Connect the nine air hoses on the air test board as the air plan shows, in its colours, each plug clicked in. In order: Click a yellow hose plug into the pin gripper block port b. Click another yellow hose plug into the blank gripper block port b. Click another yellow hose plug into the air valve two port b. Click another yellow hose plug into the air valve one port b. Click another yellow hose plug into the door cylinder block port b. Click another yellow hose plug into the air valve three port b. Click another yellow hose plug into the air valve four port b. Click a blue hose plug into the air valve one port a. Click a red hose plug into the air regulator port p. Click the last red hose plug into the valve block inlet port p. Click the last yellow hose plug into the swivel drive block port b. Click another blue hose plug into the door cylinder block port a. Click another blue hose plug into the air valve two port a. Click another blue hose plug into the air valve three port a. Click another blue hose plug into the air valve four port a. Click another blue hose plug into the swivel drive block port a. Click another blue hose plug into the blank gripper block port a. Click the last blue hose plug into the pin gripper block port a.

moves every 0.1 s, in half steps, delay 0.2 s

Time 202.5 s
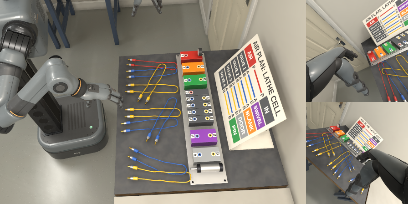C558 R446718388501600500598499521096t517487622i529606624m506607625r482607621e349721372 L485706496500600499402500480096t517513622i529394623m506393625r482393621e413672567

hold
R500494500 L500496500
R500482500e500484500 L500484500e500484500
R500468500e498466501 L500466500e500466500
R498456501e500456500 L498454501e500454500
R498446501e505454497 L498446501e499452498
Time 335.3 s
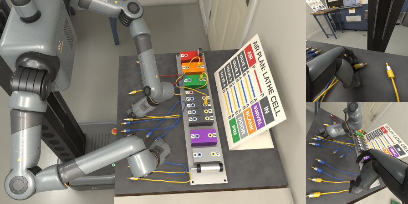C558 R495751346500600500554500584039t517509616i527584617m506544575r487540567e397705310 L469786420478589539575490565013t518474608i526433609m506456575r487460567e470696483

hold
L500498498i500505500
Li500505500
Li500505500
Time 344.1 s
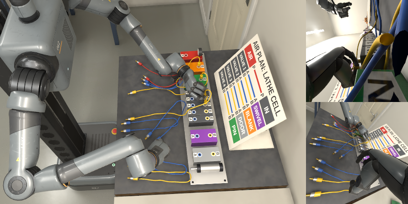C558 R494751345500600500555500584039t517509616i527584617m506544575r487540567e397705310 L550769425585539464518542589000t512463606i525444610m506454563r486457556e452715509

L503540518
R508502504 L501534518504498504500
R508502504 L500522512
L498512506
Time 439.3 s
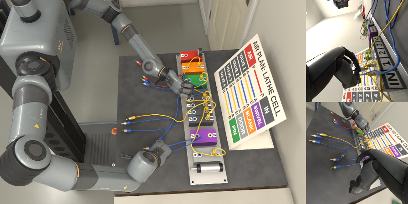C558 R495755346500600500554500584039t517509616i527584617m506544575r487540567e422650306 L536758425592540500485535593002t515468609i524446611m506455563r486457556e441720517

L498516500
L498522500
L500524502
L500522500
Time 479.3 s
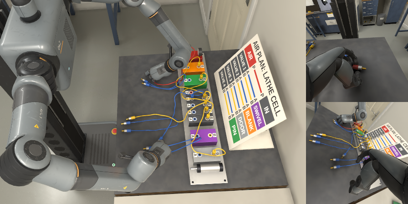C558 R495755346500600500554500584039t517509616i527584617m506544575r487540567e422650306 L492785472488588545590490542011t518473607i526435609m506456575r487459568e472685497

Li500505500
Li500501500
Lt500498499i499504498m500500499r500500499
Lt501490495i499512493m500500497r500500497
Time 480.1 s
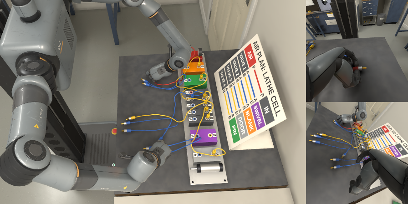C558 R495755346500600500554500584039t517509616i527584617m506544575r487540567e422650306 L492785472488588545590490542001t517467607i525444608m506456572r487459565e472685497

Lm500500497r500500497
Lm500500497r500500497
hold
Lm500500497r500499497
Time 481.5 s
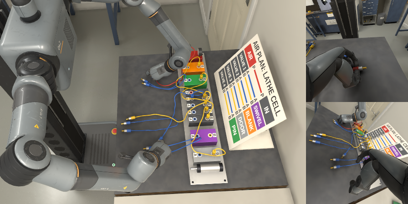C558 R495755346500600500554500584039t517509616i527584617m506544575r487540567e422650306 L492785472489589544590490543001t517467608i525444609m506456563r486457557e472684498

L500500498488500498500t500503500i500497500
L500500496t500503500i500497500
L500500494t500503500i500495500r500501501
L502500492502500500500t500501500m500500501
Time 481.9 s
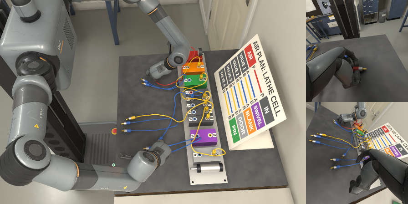C558 R495755346500600500554500584039t517509616i527584617m506544575r487540567e422650306 L492785471490593536590493543005t517470608i525441609m506456564r486457557e472683502

L502500494512500502500m500500505r500501505
L500500498520500503500m500500506r500502506
L500500500516500501500m500500506r500502506
Lm500500506r500501505
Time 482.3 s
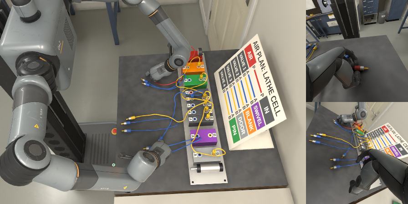C558 R495755346500600500554500584039t517509616i527584617m506544575r487540567e422650306 L492785471489589543590491543008t517471608i525437609m506457568r487459561e472685497

hold
Lr500499503
hold
Lr500499502
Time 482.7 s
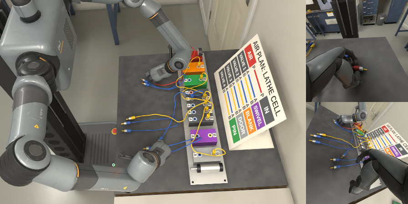C558 R495755346500600500554500584039t517509616i527584617m506544575r487540567e422650306 L492785471489588546590489542008t517471608i525437609m506457574r487460566e472685496

Lt501499500i500502500m500500501
Lt501495500i500505500r500500501
Li499505500r500500499
Lt500496500i500506500
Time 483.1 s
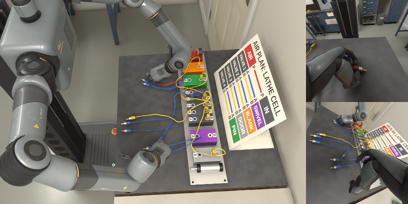C558 R495755346500600500554500584039t517509616i527584617m506544575r487540567e422650306 L492785471489588546590489542006t517470608i525439609m506457575r487459567e472685496

Lt501495497i500507496m500500499
Lt502486493i499514491m500500497r500500497
Lt504478487i499521485
Lm500500497r500500497
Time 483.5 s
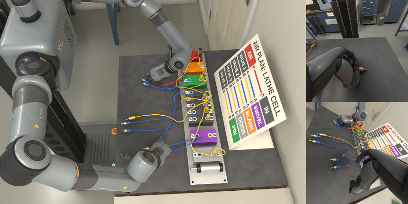C558 R495755346500600500554500584039t517509616i527584617m506544575r487540567e422650306 L492785471489588546590489542001t517467607i525443609m506457574r487459566e472685496

Lt503483491i499516490m500500497r500500497
Lt502487493i499513492m500500497r500500497
Lt501490495i499510494m500500497r500500497
Lm500500497r500500497
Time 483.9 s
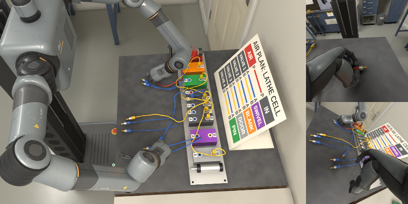C558 R495755346500600500554500584039t517509616i527584617m506544575r487540567e422650306 L492785471489588546590489542000t517466608i525443609m506456570r487459562e472685496

Lm500500497
Lm500500497r500499497
hold
Lm500499498
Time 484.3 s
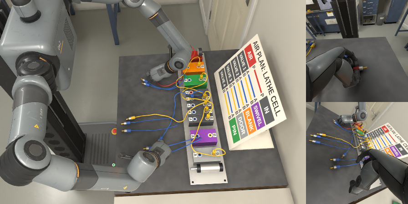C558 R495755346500600500554500584039t517509616i527584617m506544575r487540567e422650306 L492785471489588546590489542000t517467608i525443609m506456566r487459558e472685496

Lm500499498r500499499
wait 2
L500482500498500500500
L502464498494498496500
L506456496488492490500
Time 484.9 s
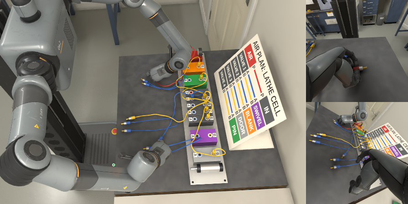C558 R495755346500600500554500584039t517509616i527584617m506544575r487540567e422650306 L492785471489588546590489542001t517467608i525443609m506455564r486458557e472684497

L508454494482486487500
L512450490477484483500t502488494i499511493
L515450483475482479500
L517454479475482479500t502490495i499510494
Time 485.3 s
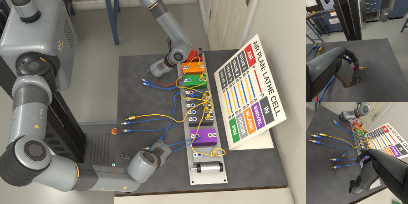C558 R495755346500600500554500584039t517509616i527584617m506544575r487540567e422650306 L494775469494593536586487550001t517467608i525443609m506455564r486458557e471673508

L519456477475482481500
L519460475473482481500
L521464473473482479500t503488494i499511493
L521468473475482479500t502490495i499510494
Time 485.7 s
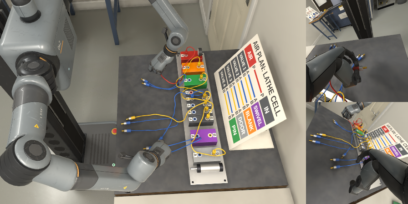C558 R495755346500600500554500584039t517509616i527584617m506544575r487540567e422650306 L498765464505598518576484563001t517466607i525443609m506455564r486458557e466666520

L521470471475484479500t503487494i499512493
L521472469473484479500t503489494i499511493
L521476469473482479500t502490495i499510494
L521480469475482479500t503487494i499512493
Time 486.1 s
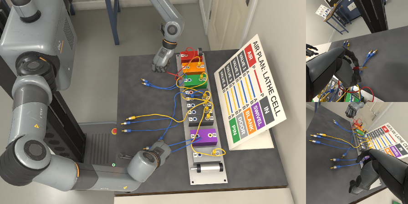C558 R495755346500600500554500584039t517509616i527584617m506544575r487540567e422650306 L504758457520598501564486575000t517466608i525443609m506455564r486458557e461665528

L521480469475484479500t503485492i499514491
L521480469473484479500t504483491i499516489
L521482469473482479500t504481489i499518487
L521484469473482479500t504479488i498520486
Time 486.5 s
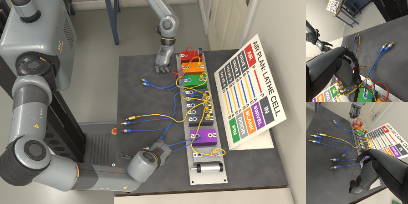C558 R495755346500600500554500584039t517509616i527584617m506544575r487540567e422650306 L509753449536592486552493585000t517466608i525443609m506455564r486458557e456668534

L523484471473484477500t504478487i498520485
L523486471475484477500
L523488471475482479500
L525488471473482479500
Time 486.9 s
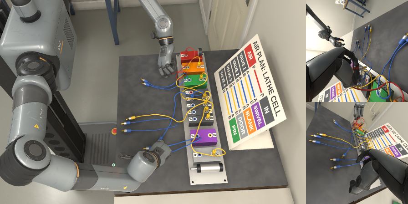C558 R495755346500600500554500584039t517509616i527584617m506544575r487540567e422650306 L515749443552581475540502592000t517466608i525443609m506455564r486458557e451676538

L527490475473484477500
L529494479475484477500
L533498481475482477500
L536502487473482477500
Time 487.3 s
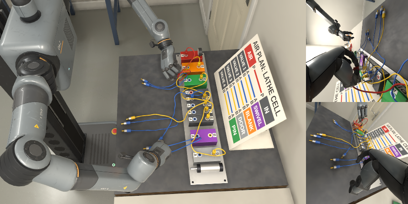C558 R495755346500600500554500584039t517509616i527584617m506544575r487540567e422650306 L521746437568567469529515594000t517466608i525443609m506455564r486458557e444693539

L538510495473484477500
L540522499479484481500
L540534499483486485500
L530546495
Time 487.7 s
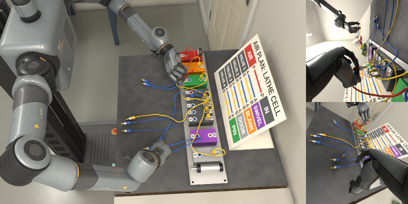C558 R495755346500600500554500584039t517509616i527584617m506544575r487540567e422650306 L530747435581549467521529594000t517466608i525444609m506455564r486458557e432718529

L518552495
L510542496t505479488i499519486r500499500
L504526498t504483491i499515490m500499499r500499499
L500512500t503488494i499512493m500499498r500499498
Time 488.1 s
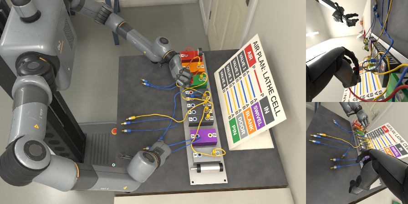C558 R495756346500600500554500584039t517509616i527584617m506544575r487540567e422650306 L536756434584543469518532593000t516466608i525444609m506455564r486458557e429727519

Lt503490495i499510494r500500499
Lm500500499
Lm500500501r500500501
hold
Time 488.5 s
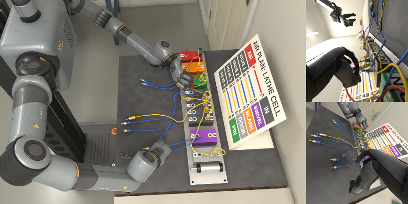C558 R495755346500600500554500584039t517509616i527584617m506544575r487540567e422650306 L536759434585543469518533593001t517466608i525443609m506454562r486457555e428728518

L500506500500500498500
L502514500500500496500
L502520500502500494500
L500518500502500494500
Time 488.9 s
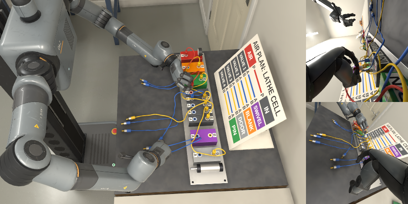C558 R495755346500600500554500584039t517509616i527584617m506544575r487540567e422650306 L536760434585542469518532593001t517466608i525443609m506454563r486457556e428729516

L500518500502500496500
L498518500502500496500
L498518500
L500514500
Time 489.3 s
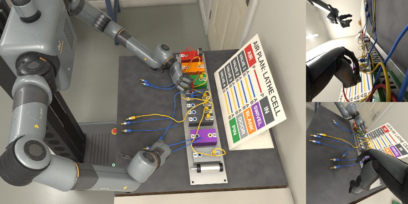C558 R495755346500600500554500584039t517509616i527584617m506544575r487540567e422650306 L536764434587539469520530593001t517466608i525443610m506454563r486457556e426731513

L500510500
L500508500
Lt503488494i499511492
Lt503486493i499514491
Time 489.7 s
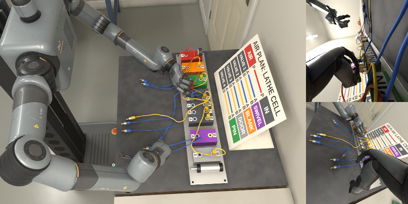C558 R495755346500600500554500584039t517509616i527584617m506544575r487540567e422650306 L536766434587539469520530593001t517466608i525443610m506454563r486457556e426732511

Lt504484491i499516489
Lt504482490i499517488
L500506502t505479487i499520484
L500512502496500500500t505478487i498521484
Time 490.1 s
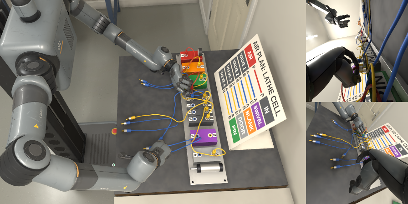C558 R495755346500600500554500584039t517509616i527584617m506544575r487540567e422650306 L536766434587539469520530593001t517466608i525443610m506454563r486457556e426732511

L500518504494500502500
L500524506494500502500
L502530510496500502500
L502538512498498504500
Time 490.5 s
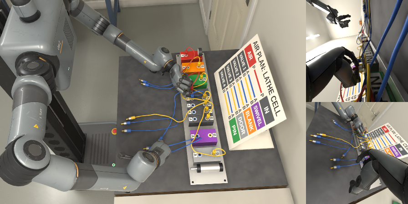C558 R495755346500600500554500584039t517509616i527584617m506544575r487540567e422650306 L536768434587537467520534592000t515465607i525443610m506454563r486457556e425733509

L502542514
L503546516
L503544516
L505536518t509481489i498524482
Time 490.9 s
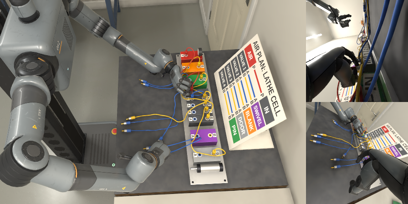C558 R494755345501600500554500584039t517509616i527584617m506544575r487540567e422650306 L536771434587537466520536591000t511462606i525442610m506454563r486457556e426734507

R506500504
L502524512
L500512506
L498506502
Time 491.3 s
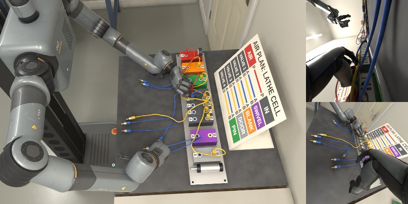C558 R494755346501600500554500584039t517509616i527584617m506544575r487540567e422650306 L536771434587537467520536591000t510461605i525441610m506454563r486457556e426734507

L498500500
R498500500 L498500498
hold
hold
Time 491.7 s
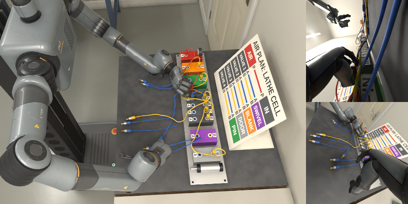C558 R495755346500600500554500584039t517509616i527584617m506544575r487540567e422650306 L536771434586539468518535592000t511462606i525442610m506454563r486457556e425734508

hold
R500500500 Li498524482
Lt507490496i499515491m500501503r500501503
L500502500t505510506i501493503m500500506r500503506
Lt505525509i502476506m500502509r501504508
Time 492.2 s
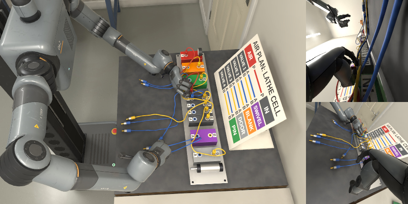C558 R495755346500600500554500584039t517509616i527584617m506544575r487540567e422650306 L536771434586539468519535592000t511462606i525442611m506455564r486457557e425734507

L500504502t505529508i503471506m500500506r500502507
Lt503527505m500500505r500500505
Lt506523501m500500504
Lt508518500i501487502
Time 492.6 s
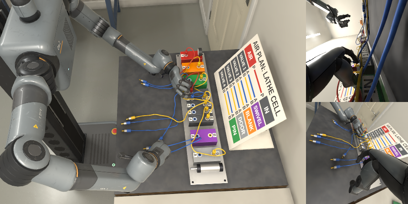C558 R495755346500600500554500584039t517509616i527584617m506544575r487540567e422650306 L536770434587538468519534592028t513484615i526424615m506456572r487460565e425734508

R504502500 Lt509515499i501488502
Lt510513499i501487502
L504510502i501486502
L502506502t511511500i501485502
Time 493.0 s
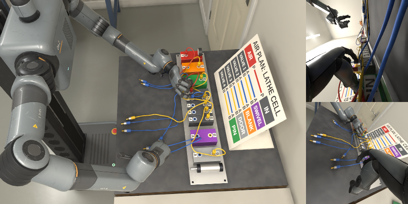C558 R495755346500600500554500584039t517509616i527584617m506544575r487540567e422650306 L535770434586538467520533592037t513492615i527421616m506456575r487460566e425733509

L502500502t511511500i501485501
L498486500498498506500t511510500i501485501
L492470500500498512500t510509499
L482452503505498522500i501492500
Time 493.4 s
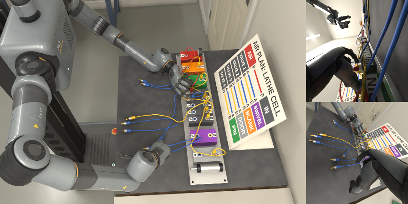C558 R495755346500600500554500584039t517509616i527584617m506544575r487540567e422650306 L535768434586540467520533592044t519495616i527413617m506456575r487460566e425733511

L468438503507498530500t499499500i499507500
L456438504509500534500t493492501i499510500
L448446504509502534500t492491501i499509500
L446456504509500534500
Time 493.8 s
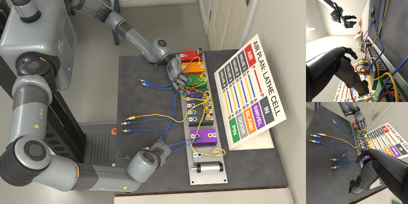C558 R495755346500600500554500584039t517509616i527584617m506544575r487540567e422650306 L528757435576557470513531594048t523498615i528411618m506456575r487460566e433718529

L446464504509500532500t498497500
L454474504507502526500
L464482503507502520500
L480490503
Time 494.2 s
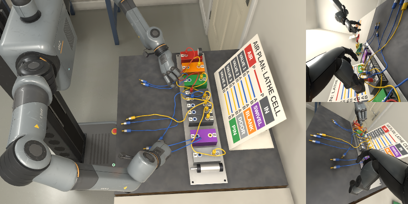C558 R495756346500600500554500584039t517509616i527584617m506544575r487540567e422650306 L517750436562574475506527596040t517492616i527415617m506456575r487460566e442693540

L494496500500500504500
hold
hold
R493504516500494504500 L495496518500496504500
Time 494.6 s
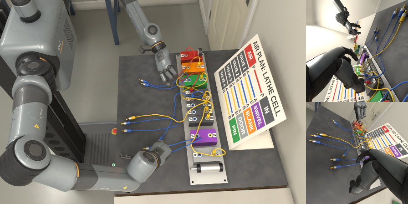C558 R495755346500600500554500584039t517509616i527584617m506544575r487540567e422650306 L514749436558578476505526596039t517492616i527415617m506456575r487460566e444687541

R485508533502486508500 L489490538502492510500
R478512553504480512500e526514503 L486484561503488516500
R472516565505476516500e534522505 L481482575501484520500
R467518575505472518500e542524509 L477482587501480522500
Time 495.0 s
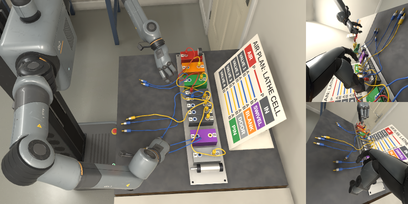C558 R492757352495600501546501589039t517509616i527584617m506544575r487540567e425651306 L512747444554582480498525597039t517492616i527415617m506456575r487460566e441680545

R465518581505468518500 L475482593503480524500
R463518581505468520500 L475484595503480526500
R463518581505468520500 L475488597503478526500
R463518583505468520500 L475494597503478526500
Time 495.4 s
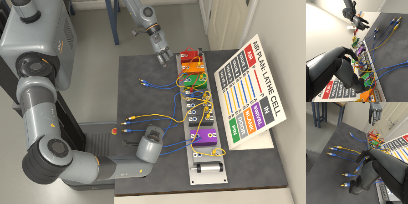C558 R484761369481598501524504597039t517509616i527584617m506544575r487540567e436656309 L506743464541590488479522595039t517492616i527415617m506456575r487460566e431665551

R463516583507468520500 L473496599503480526500
R463516583507468520500 L473500599503480526500
R463520581505468518500 L473506599503480526500
R463526581505468518500 L475512599503478526500
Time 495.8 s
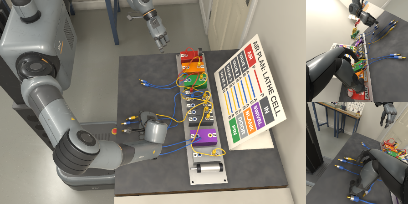C558 R475765387466594499500501600039t517509616i527584617m506544575r487540567e451662318 L500742485525597495460515591039t517492616i527415617m506456575r487460566e420653554

R465534577505470518500 L475516599505478526500
R470540565504478514500 L475522597505480526500
R478540551502488508500 L475530593503482524500
R485536533 L479536577503488516500
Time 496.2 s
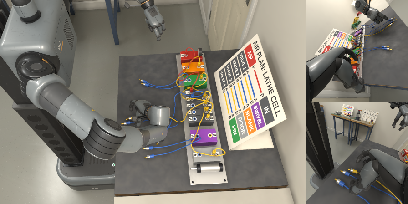C558 R468772403455589493478497598039t517509616i527584617m506544575r487540567e464672331 L493746507507600499444505583039t517492616i527415617m506456575r487460566e412649554

R491528518 L484536557
R494516508 L489532536
L493526522
L496516510
